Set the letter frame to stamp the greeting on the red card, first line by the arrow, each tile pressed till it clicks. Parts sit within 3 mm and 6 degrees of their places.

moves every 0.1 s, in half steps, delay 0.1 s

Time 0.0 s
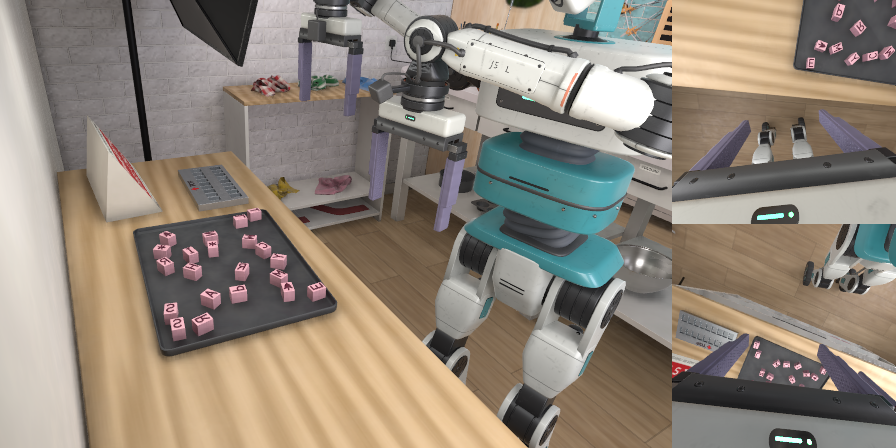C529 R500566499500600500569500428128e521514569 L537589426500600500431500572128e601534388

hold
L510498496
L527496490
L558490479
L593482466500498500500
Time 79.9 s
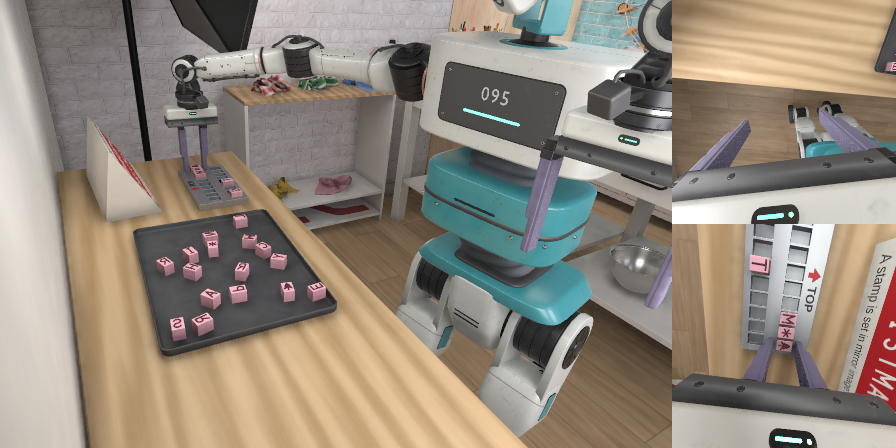C529 R411630556500600500412500452038e484550544 L579575365500600500431500572128e640533330

R500482500
R501464499
R509460489
R517466477500498500504
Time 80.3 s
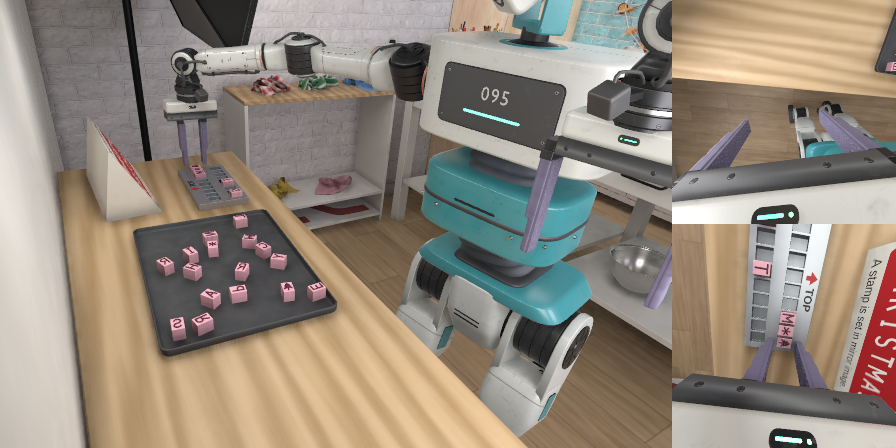C529 R411625555500600500413500452038e485548545 L579575365500600500431500572128e640533330

R530476456
R544484437
R561490414
R574496398499498499500
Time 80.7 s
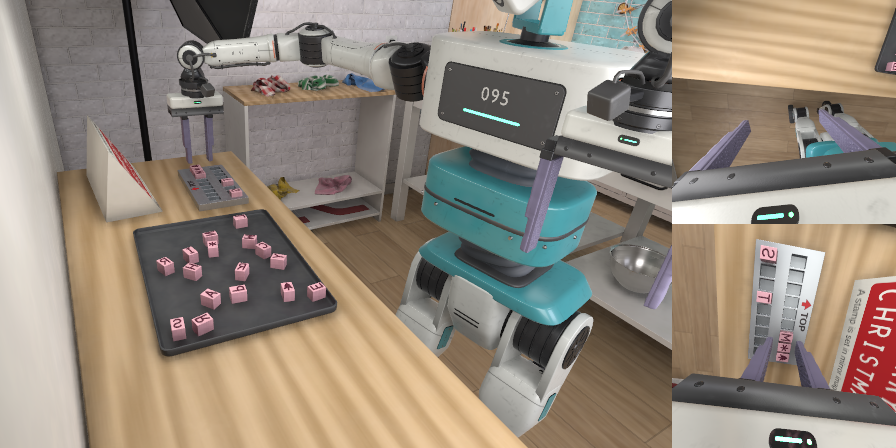C529 R419620544499600501413499451042e492543552 L579575365500600500431500572128e640533329

R578500391
R580500390499498499500
R580502390e510498507
R577502390499498496500e497510500
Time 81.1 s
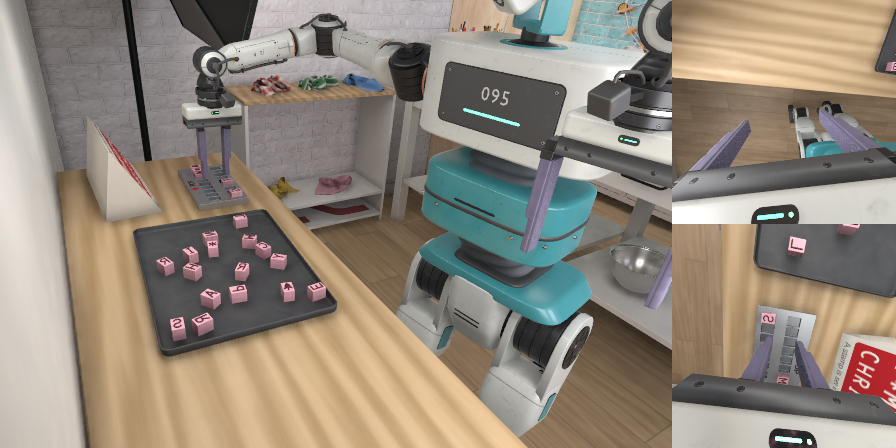C529 R435619521499600501414499449042e499538558 L579575365500600500431500572128e640533329

R577500390
R577500390499498499500
R578502391499496499500
R577502390
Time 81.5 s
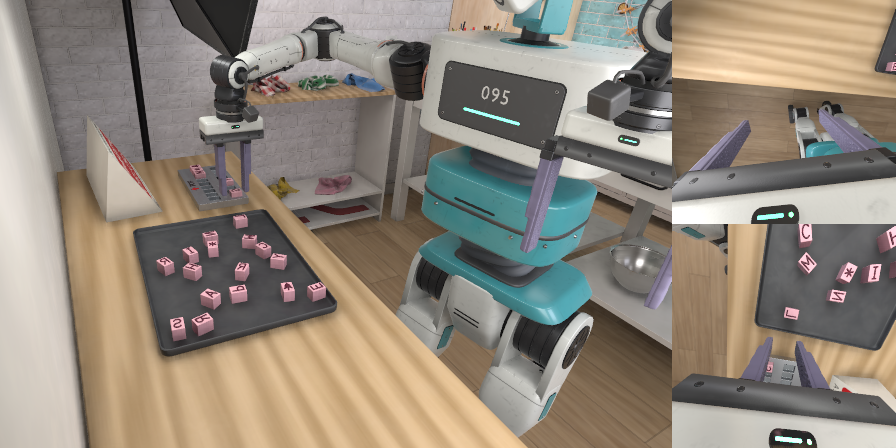C529 R452619497499600501415500448042e497540557 L579575365500600500431500572128e640533329

R577502390
R578500391499498499500
R577500393
R575500391499498499500
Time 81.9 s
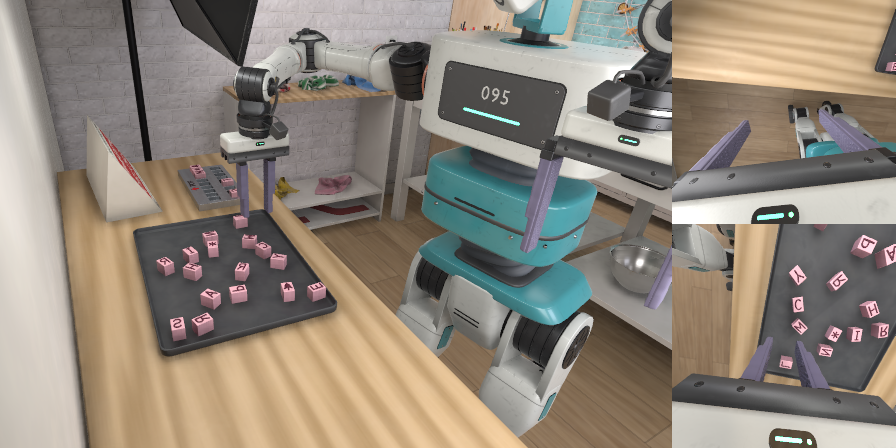C529 R467619476499600501415500447042e487546547 L579575365500600500431500572128e640533329

R575500391499498499500
R575500391
R578502391499498499500e454536374
R575504394
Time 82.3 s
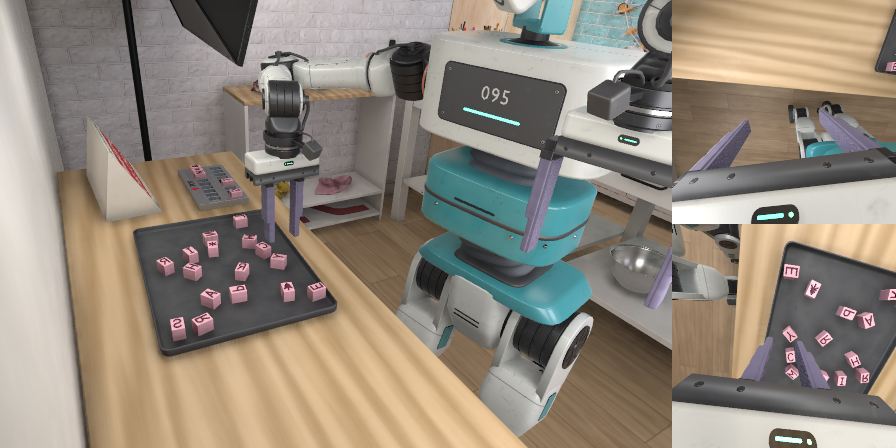C529 R483619452500600500416500446042e474557526 L579575365500600500431500572128e640533329

R567506406500498500500
R557512421
R541518442499498499500
R527520462
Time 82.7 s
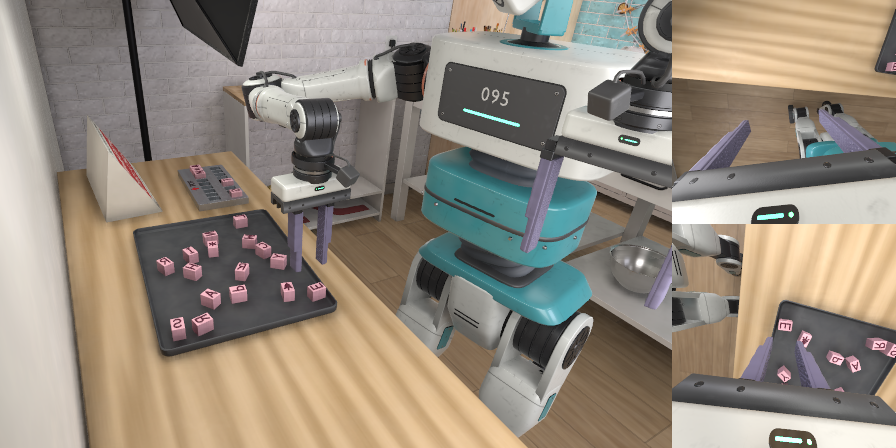C529 R498621429500600501417500445042e469563499 L579575365500600500431500572128e640533329

R516518479
R507516490
R503510497
hold
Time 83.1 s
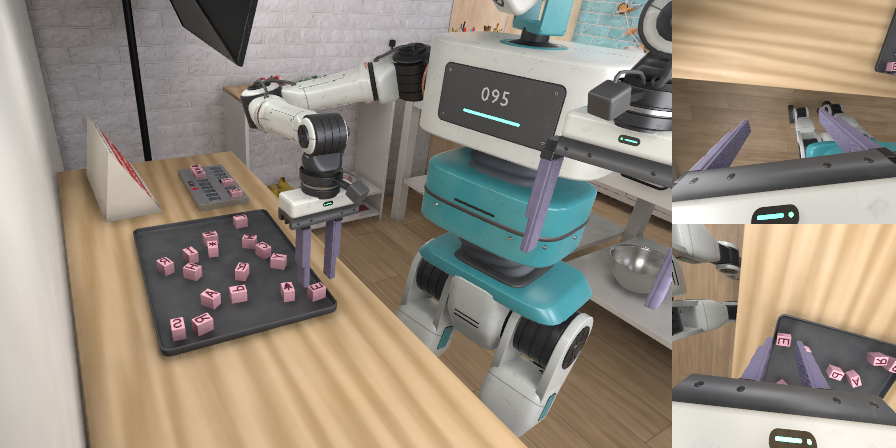C529 R501625425500600501417501444042e469566492 L579575365500600500431500572128e640533329

hold
hold
R500514500
R500526500
R500526500
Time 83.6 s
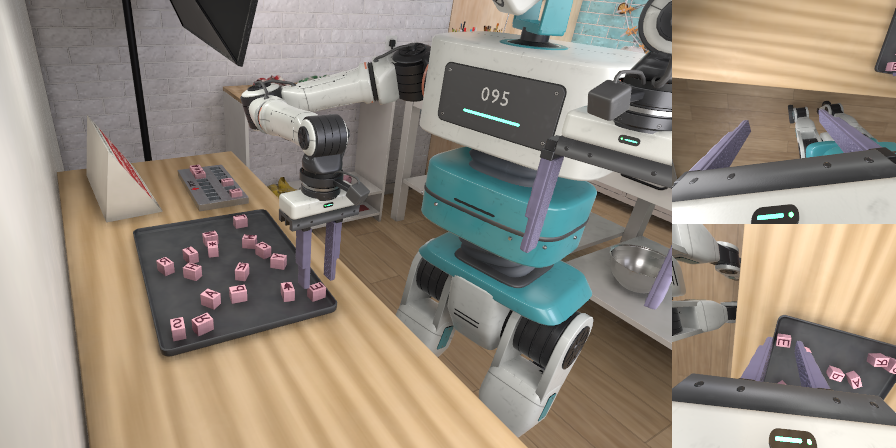C529 R502626425500600500417500444042e469567492 L579575365500600500431500572128e640533329

R500520500
R500514500
R500506500499500501460
R500502500499500501460
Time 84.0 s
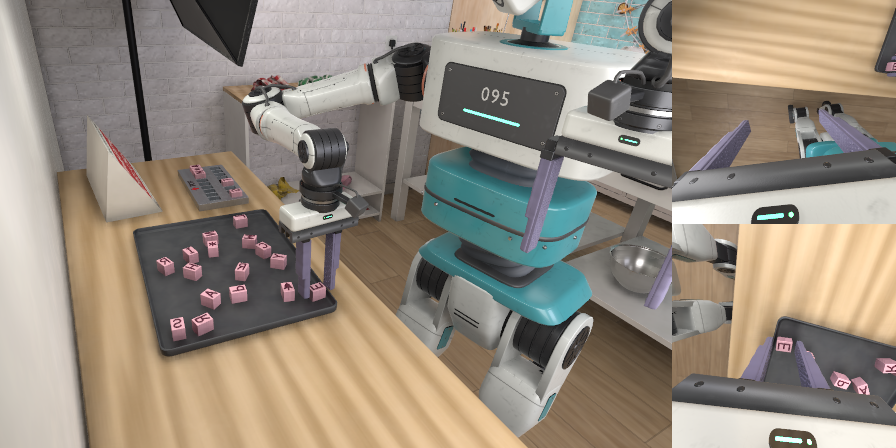C529 R502631425500600500417501444042e470569493 L579575365500600500431500572128e640533329

R500500500500500500460
R500500500500500500470
R500498500
R500480500
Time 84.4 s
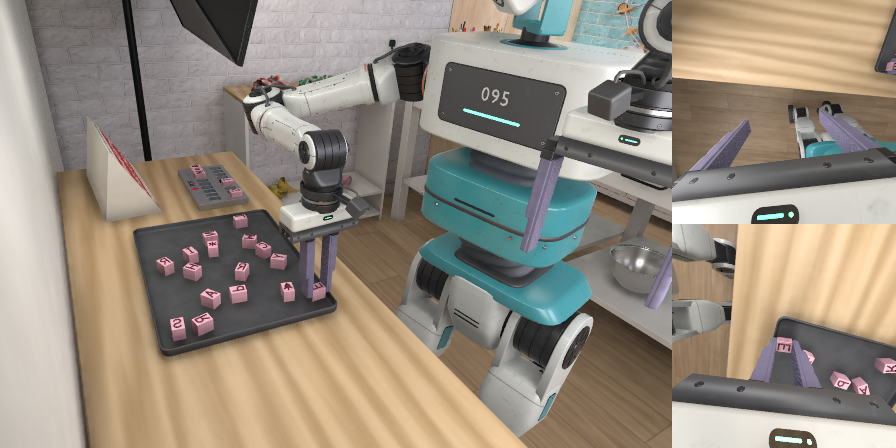C529 R502631425500600500417500444027e470569493 L579575365500600500431500572128e640533330

R499462501
R496454504500504500500
R490454513500512500500
R476464532501526499500
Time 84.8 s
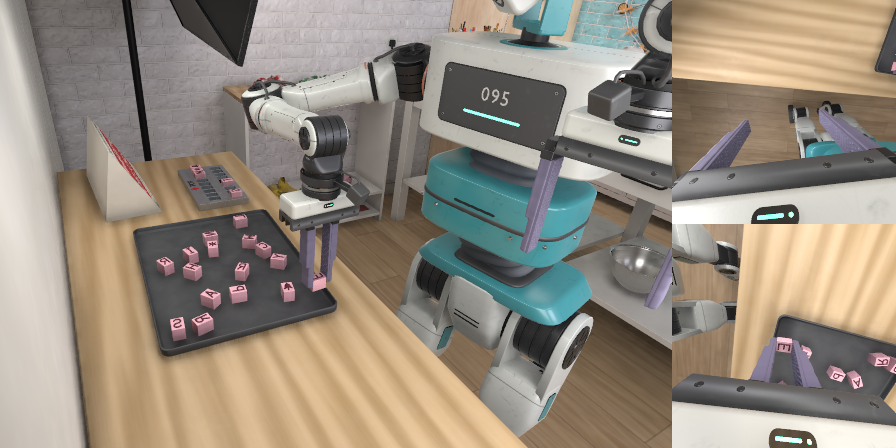C529 R501625425500600500416500445027e469566493 L579575365500600500431500572128e640533329

R462476555501542499500
R446486576500560500500
R435494590501574501500
R427498600503582500500
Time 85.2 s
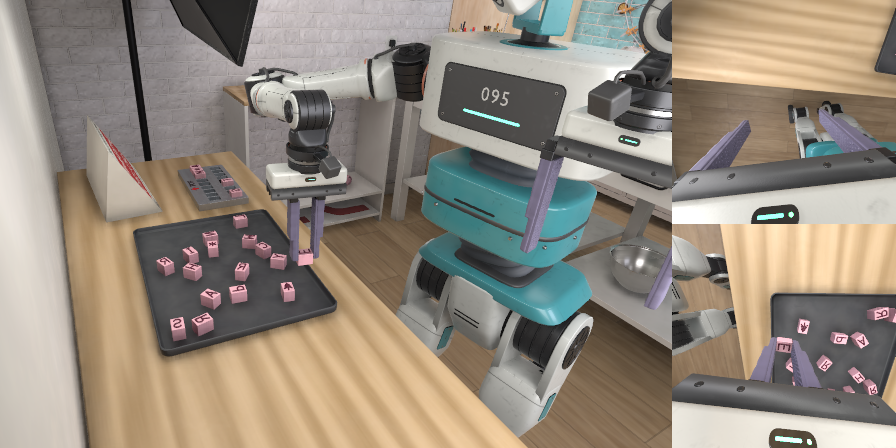C529 R493619437500600499404500473027e469562508 L579575365500600500431500572128e640533330

R423500604501586499500
R420500607500588500500
R422500609501588501500
R422500606501588501500
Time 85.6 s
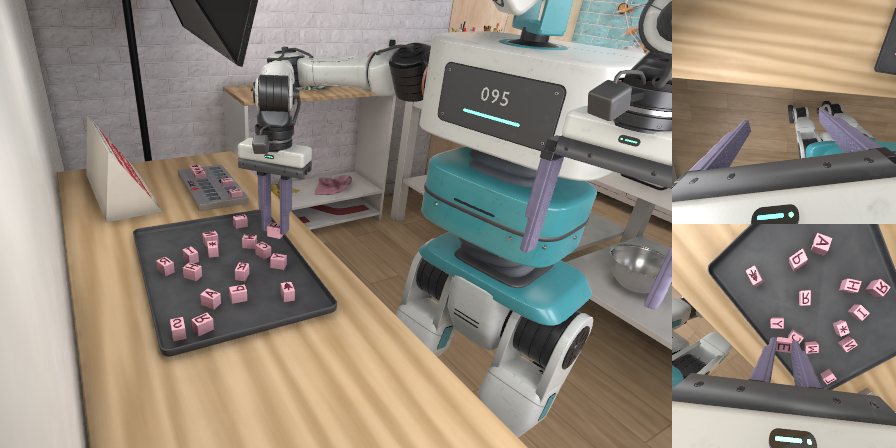C529 R477618459501600499407501537027e478554535 L579575365500600500431500572128e640533330

R422500606501588501500
R420500607501586501500
R420500607501586501500
R422500609500588500500
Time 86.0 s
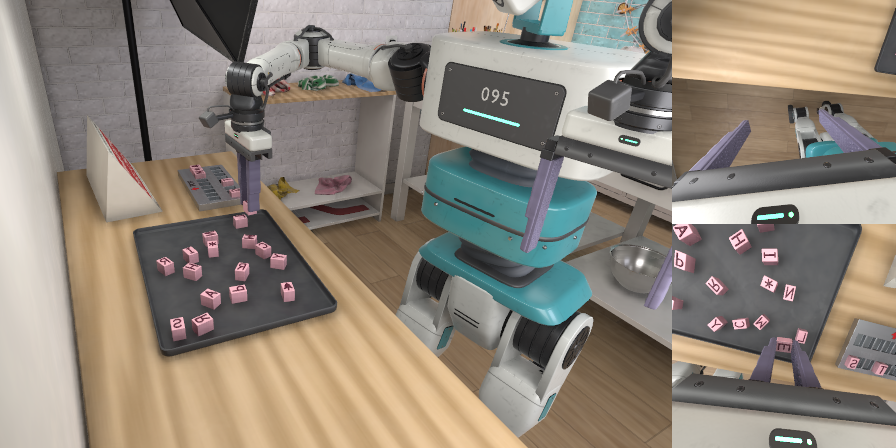C529 R460618483500600500451500587027e491544551 L579575365500600500431500572128e640533330

R422500609500588500500e531484526
R420500607501586501500
R422500606501586501500
R423502607503586500500
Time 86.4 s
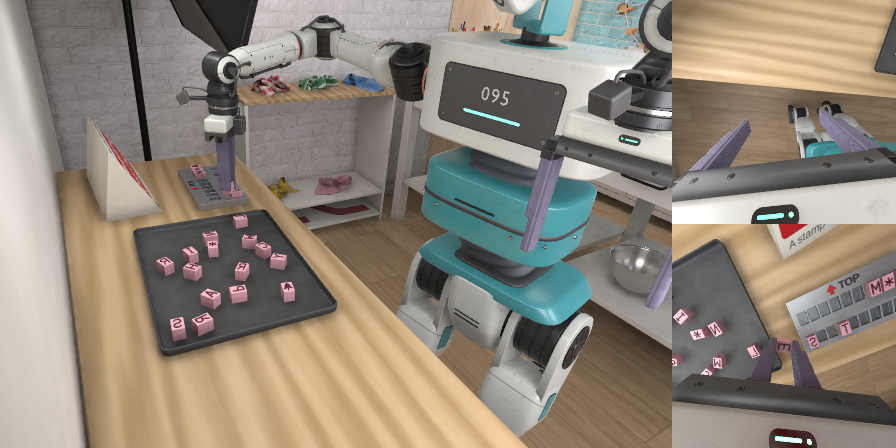C529 R443618507501600499515501599027e498539557 L579575365500600500431500572128e640533330

R423502604503586500500
R430506592501576501500
R442510578503562503500
R457516556503546503500
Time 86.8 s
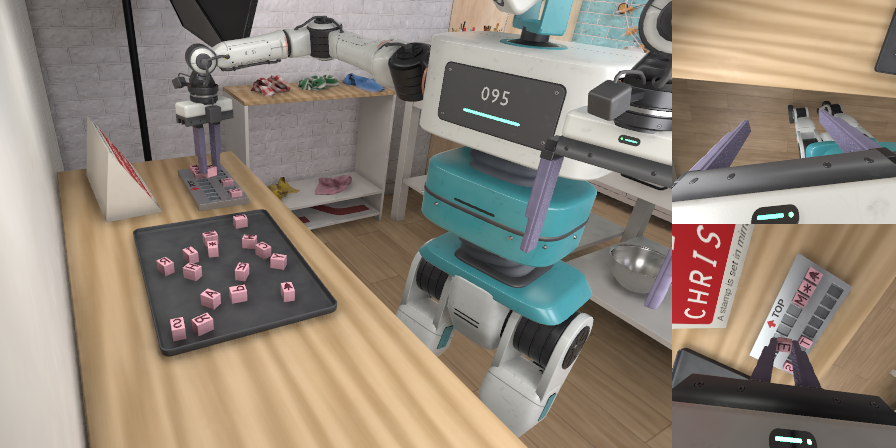C529 R427619530501600499571500570027e496540556 L579575365500600500431500572128e640533329

R472518537501530501500
R484516518503516500500
R493512507503508500500
R497508500
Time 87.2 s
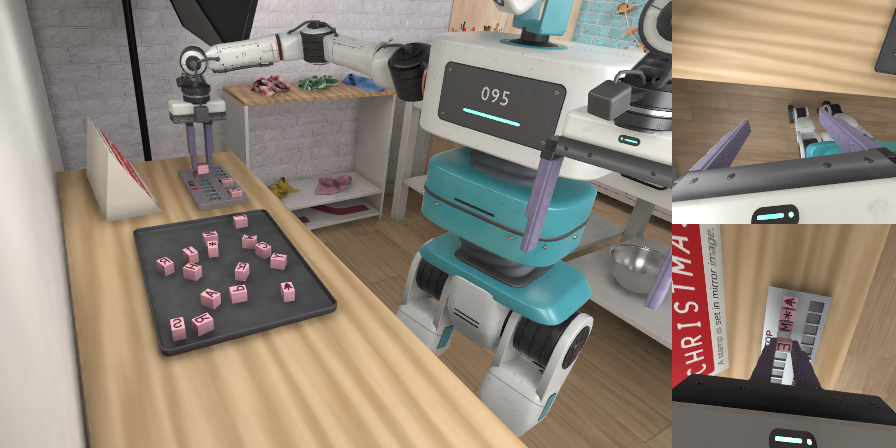C529 R420622539500600500587500549027e493542553 L579575365500600500431500572128e640533330

hold
hold
hold
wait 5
R500512503
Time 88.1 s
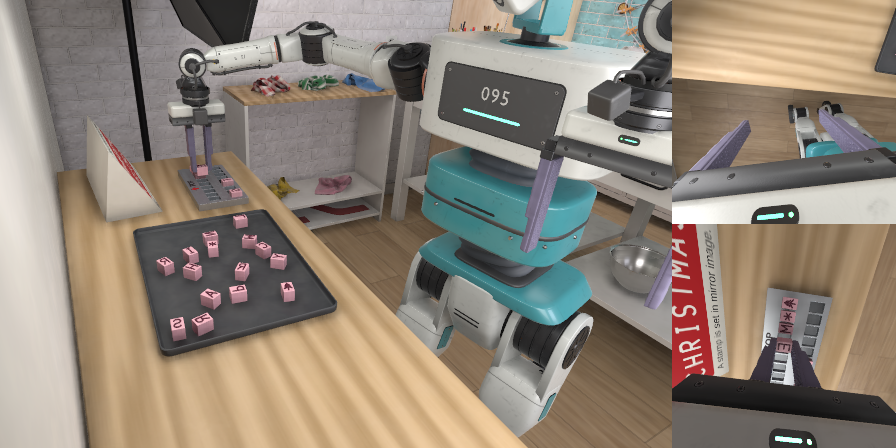C529 R420623539500600500588500548027e493543553 L579575365500600500431500572128e640533330

R499522504
R499522501
R499516499
R500514500
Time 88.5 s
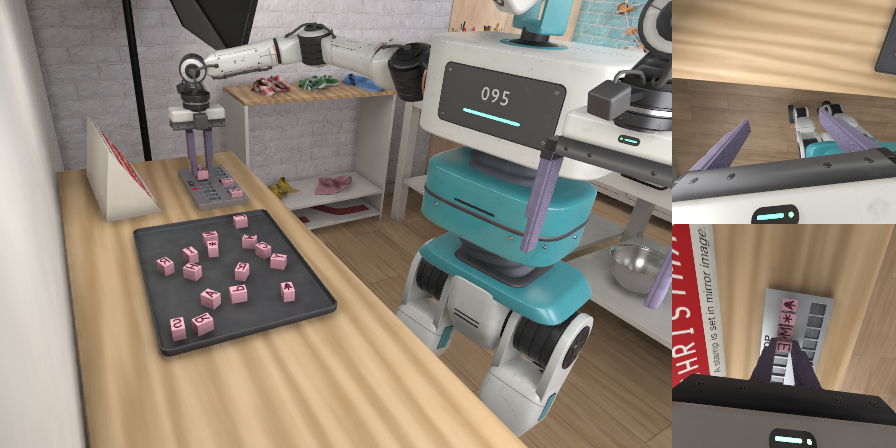C529 R420627540500600500588500548027e492543552 L579575365500600500431500572128e640533330

R500518500
R500526500
R500530500
R500524500
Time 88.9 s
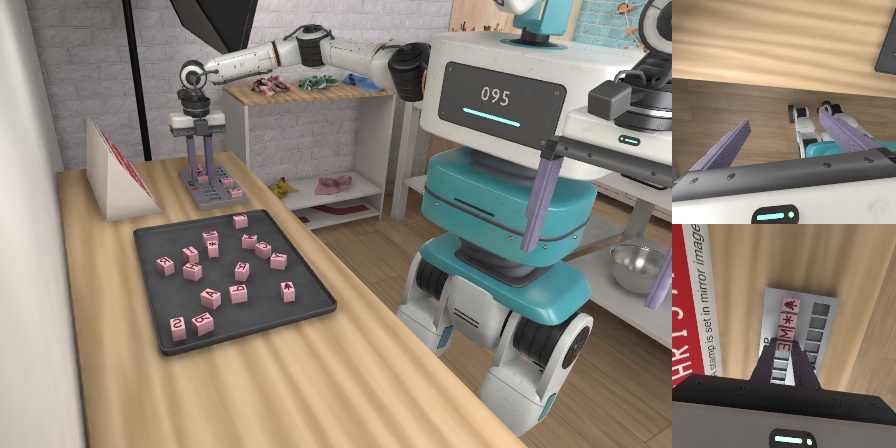C529 R420630540500600500588500548027e491544552 L579575365500600500431500572128e640533330

R500522500500500500500
R500510500
R500498500
R500496500
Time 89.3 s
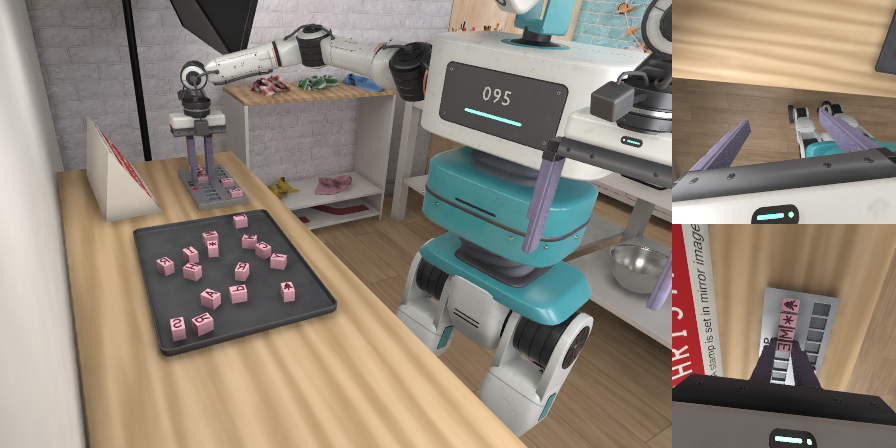C529 R420630540500600500588500548027e491544552 L580575364500600500431500572128e640533329

hold
hold
R500496500500500500511
hold
hold
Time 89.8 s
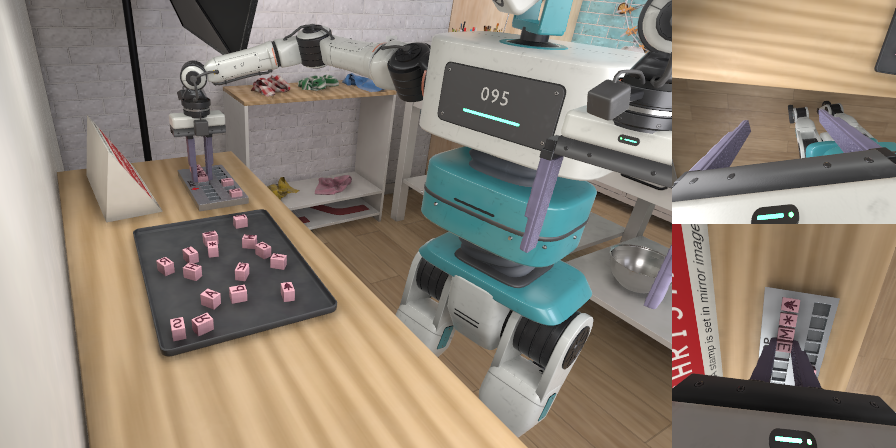C529 R420630540500600500588500548027e492544552 L579575365500600500431500572128e640533329

hold
R500496500
R500482500
R501464499
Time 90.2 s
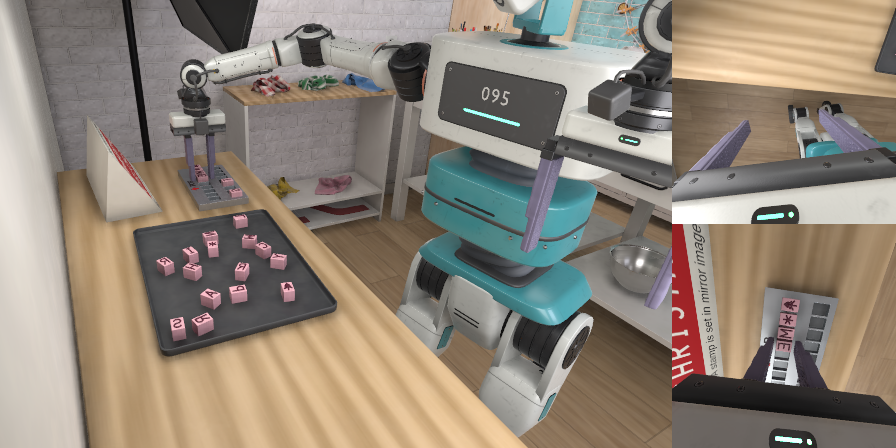C529 R420630540500600500588500548038e492544552 L579575365500600500431500572128e640533330

R501460487500494500500
R503466472500484500504
R506476446500470500500
R509484421501456499500
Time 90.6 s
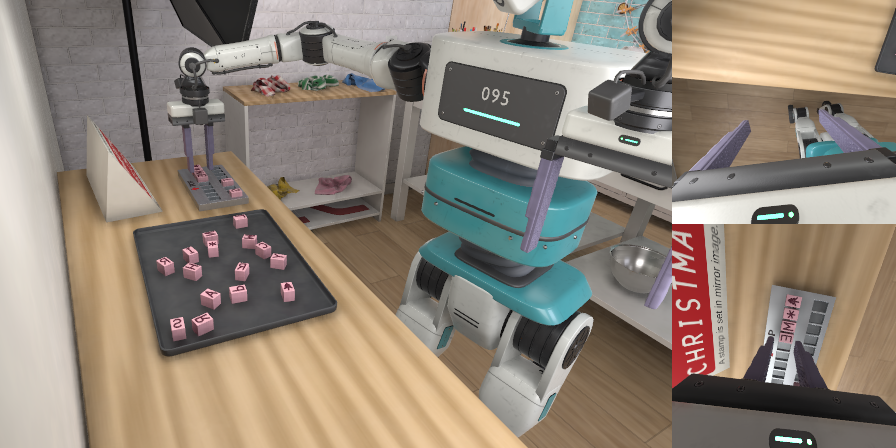C529 R420622537499600500585501553038e493542553 L579575365500600500431500572128e640533330

R512492393500442497500
R512496376499432499500
R512500367500428500500
R513500366500428500500
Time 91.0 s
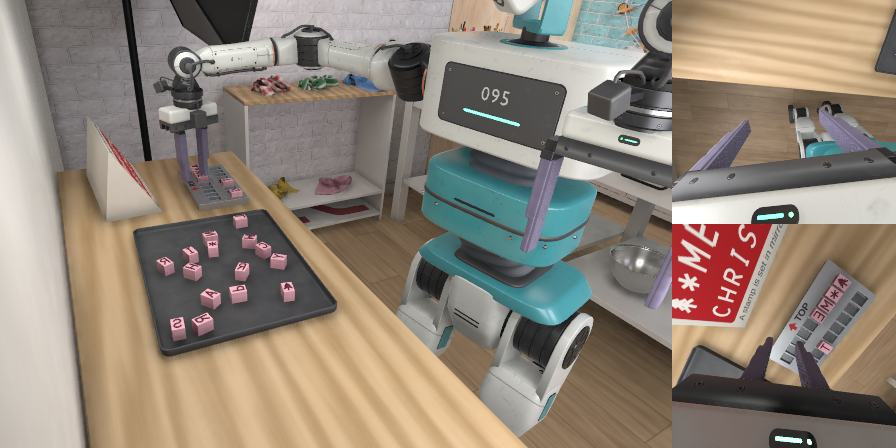C529 R422619515500600500556500583042e489545549 L579575365500600500431500572128e640533329

R513500366500428500500e456524445
R513500366500426500500e456526433
R512500364499426499500e456524425
R515504367499428499500e461524421
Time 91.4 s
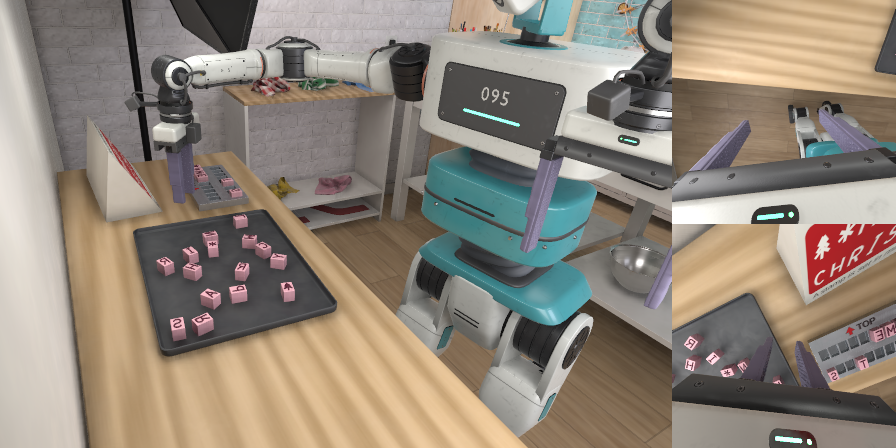C529 R424619485500600501503499600042e479552537 L579575365500600500431500572128e640533329

R512500367499428501500
R513502369499430501500
R512508384500438500500
R510512402500446500500
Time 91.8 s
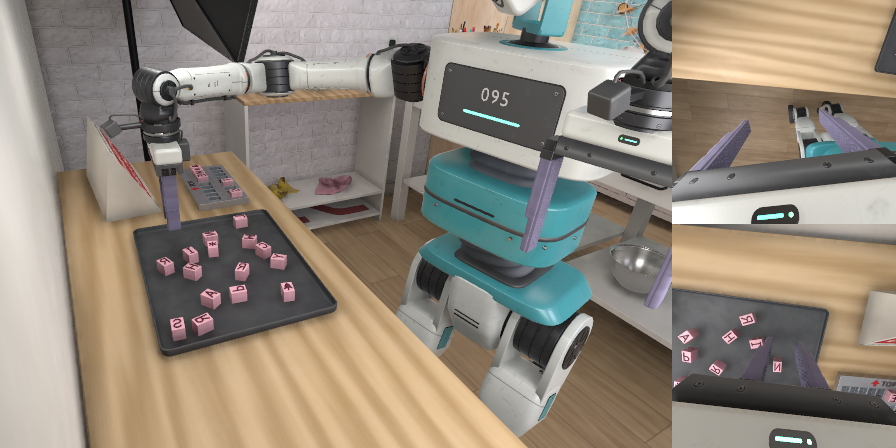C529 R427620456500600500450500587042e470556517 L579575365500600500431500572128e640533329

R507518428500460500500
R504520453497474500500
R502520473497486500500
R500516489499494501500
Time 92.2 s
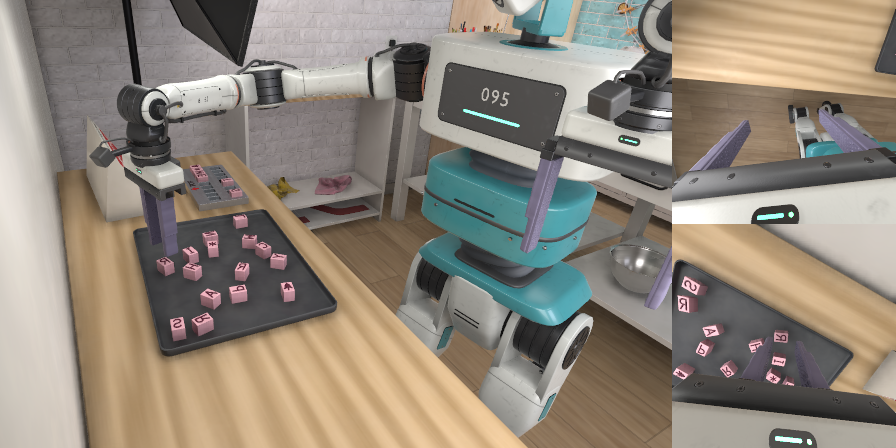C529 R429623439500600501426500567042e468559503 L579575365500600500431500572128e640533329

R501508496
R500504500
hold
hold
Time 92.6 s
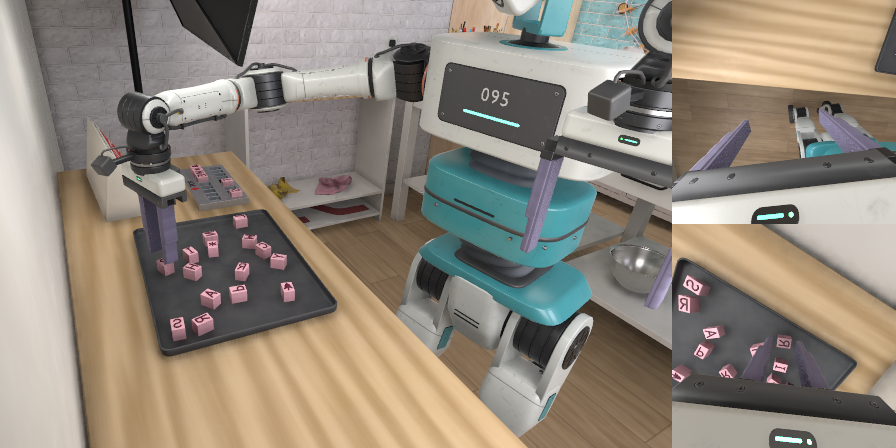C529 R429625438500600500424500565042e468560502 L579575365500600500431500572128e640533329

hold
R500512500
R500524500
R501528501
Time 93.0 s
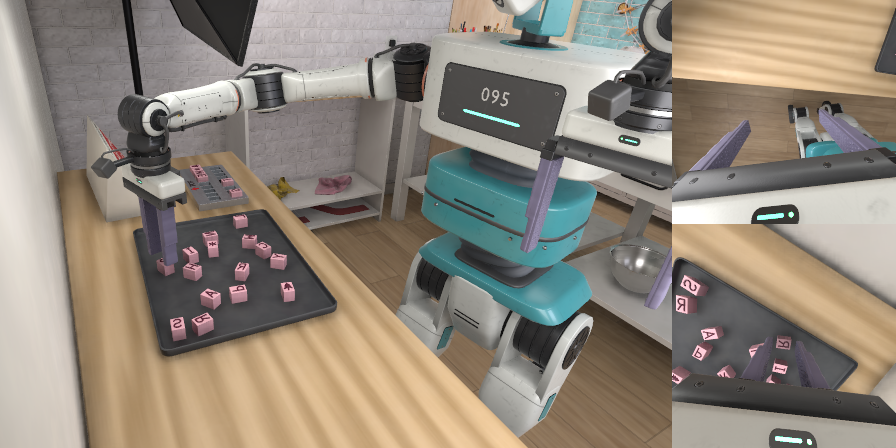C529 R429627438500600500424500565042e468560502 L579575365500600500431500572128e640533329

R500522500
R500512500
R500506500500500500460
R500504500500500500460
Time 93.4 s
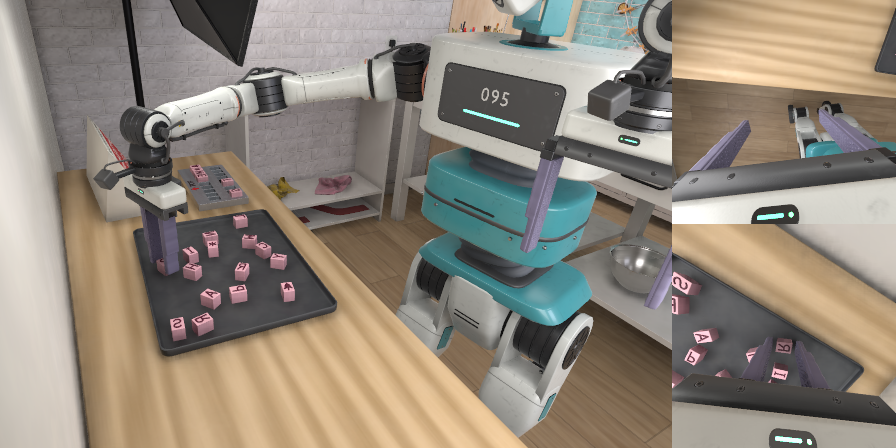C529 R429631438500600500424500565042e468562502 L579575365500600500431500572128e640533329

R500502500500500500460
hold
hold
R500500500500500500473
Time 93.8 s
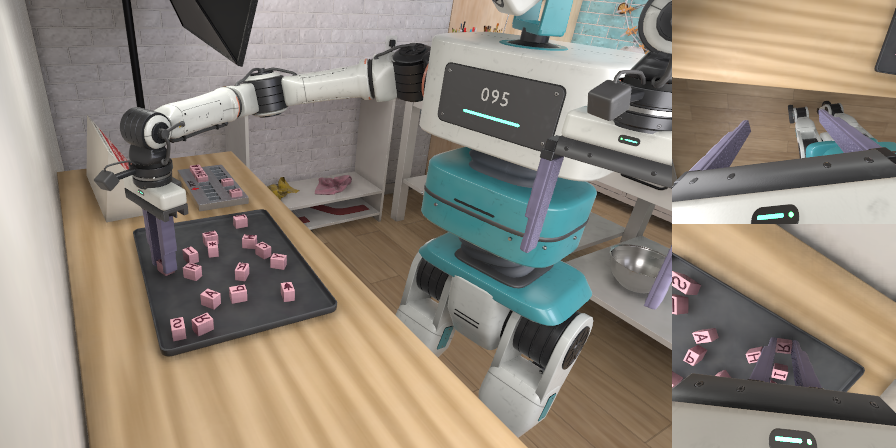C529 R429631438500600500424500565028e468562502 L579575365500600500431500572128e640533329

R500496500
R500480500
R499462501
R499454507500498500500
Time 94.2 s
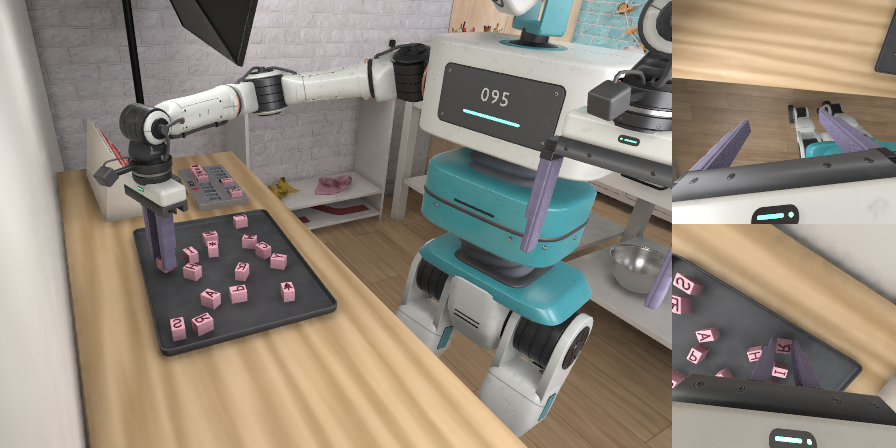C529 R429629438500600500424500565027e468561502 L579575365500600500431500572128e640533329

R500454517500494500500
R500464540501484499500
R494474565501476499500
R493484592499468499500
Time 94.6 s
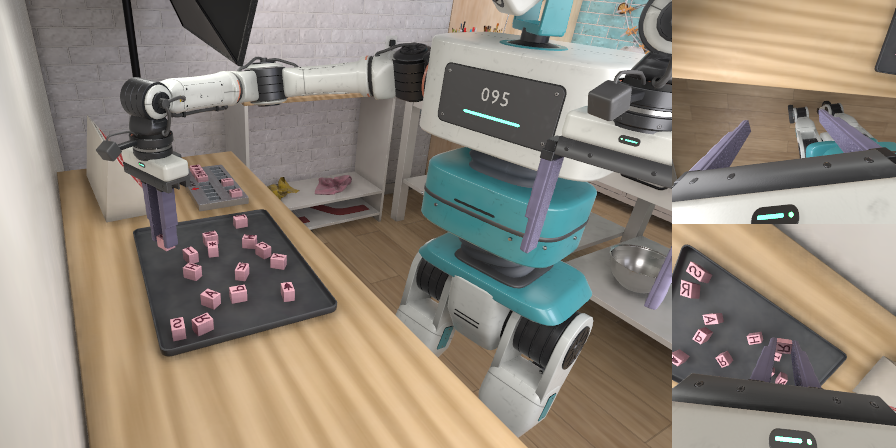C529 R429620442500600500420500560027e468558506 L579575365500600500431500572128e640533329

R493494612499460499500
R491498624500456500500
R491500630501454499500
R491500633501452499500
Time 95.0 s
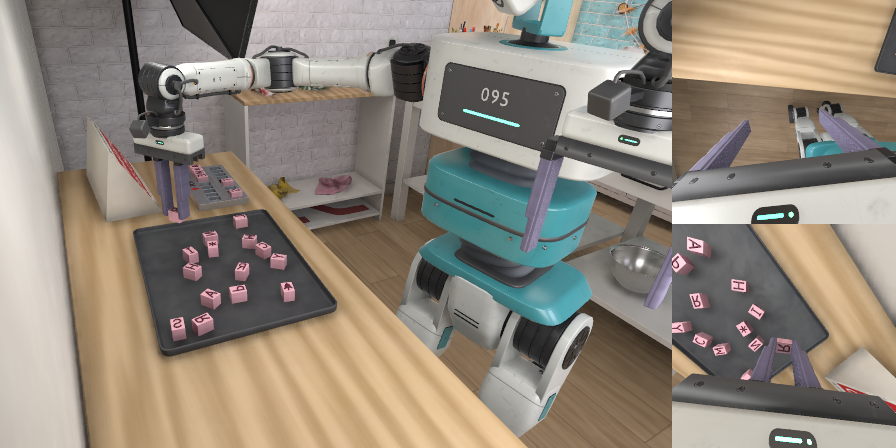C529 R427618469499600500405500531027e473554525 L579575365500600500431500572128e640533330

R491500633501452499500
R490500631500452500500
R490500631500452500500
R491500633501452499500
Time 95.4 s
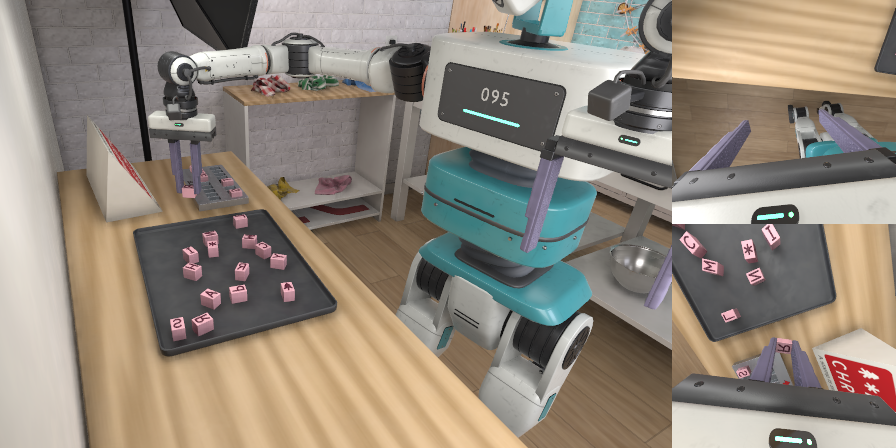C529 R425618498500600499400500495027e483549543 L579575365500600500431500572128e640533330

R491502630503452500500
R491506616501458501500
R493510598500464500500
R494514571501474499500
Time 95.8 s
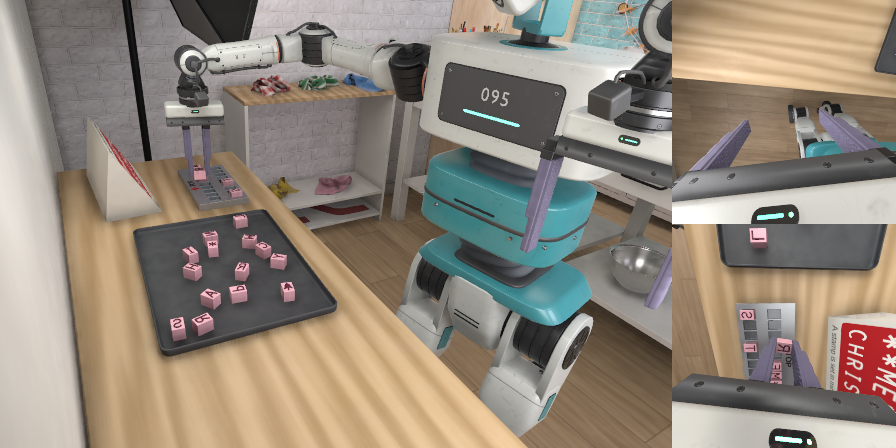C529 R423619525500600500407500463027e492543552 L579575365500600500431500572128e640533330

R496518547503482500500
R497516525501490501500
R500512514
R500506506500498500500
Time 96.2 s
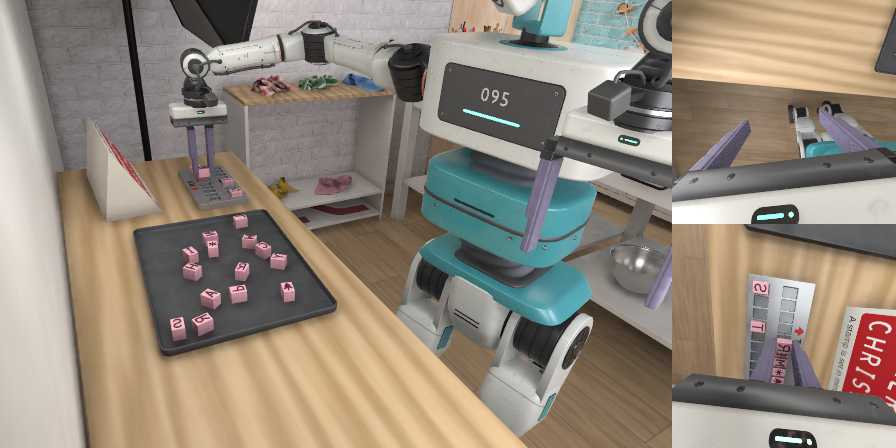C529 R423623534500600500412500452027e494542554 L579575365500600500431500572128e640533330

R500504500
hold
hold
hold
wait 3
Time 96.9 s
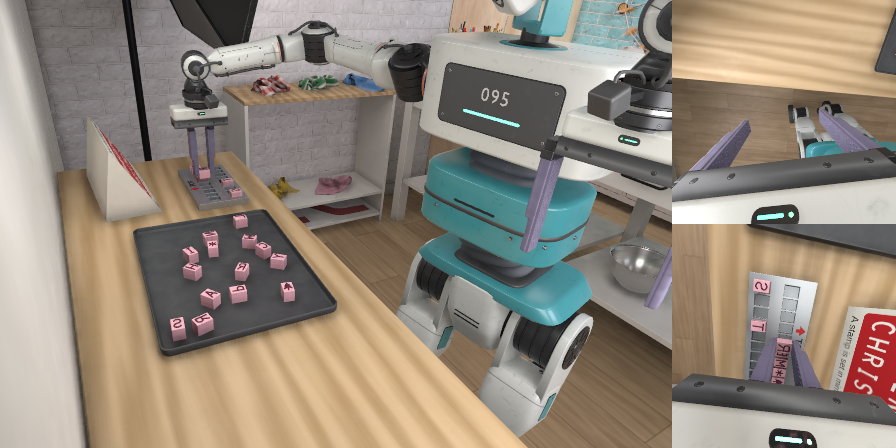C529 R423623534500600500413500452027e494542554 L579575365500600500431500572128e640533329

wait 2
R501510499
R501520499
R501520499
R500516500
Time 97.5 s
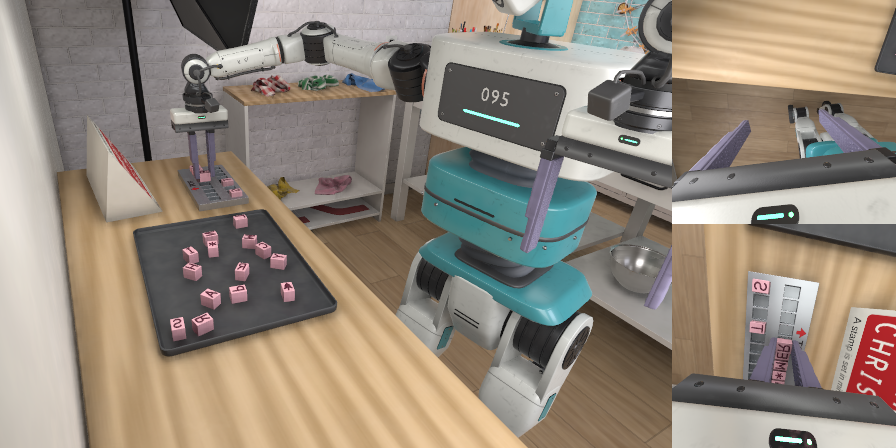C529 R423626534500600500413500452027e494542554 L579575365500600500431500572128e640533329

R500516500
R500518500
R500524500
R501530499
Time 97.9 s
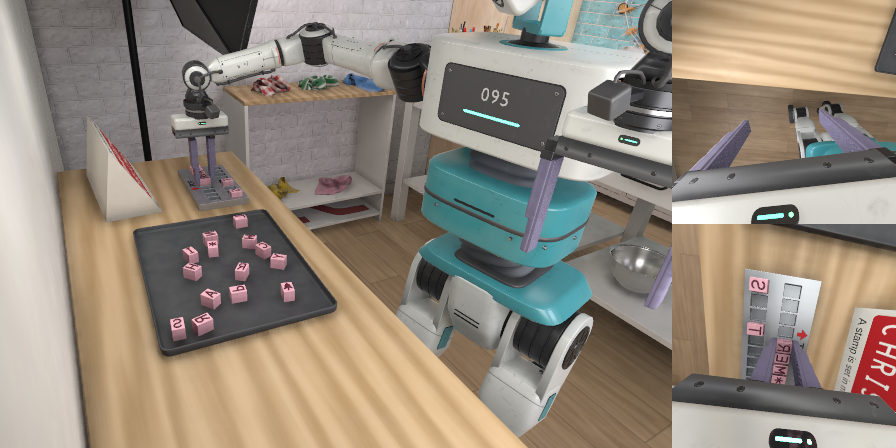C529 R423630534500600500413500452027e493543553 L579575365500600500431500572128e640533329

R501524499
R501520499
R501508499
R501496499
